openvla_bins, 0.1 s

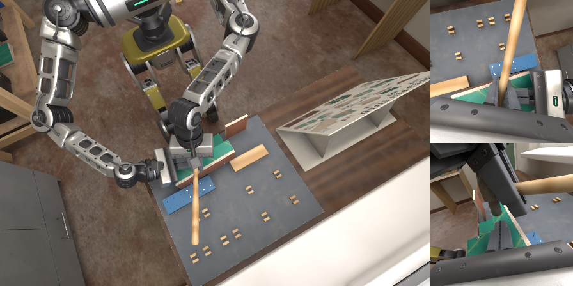R -65 58 713, 90 -16 41, 31 88 -35, 1. L -53 72 657, 7 66 75, -100 4 6, 12. Base. Camera 806, -6 -34 -94

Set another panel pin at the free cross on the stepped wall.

128 128 128 128 128 128 0 127 127 124 129 129 128 0 128 128 128
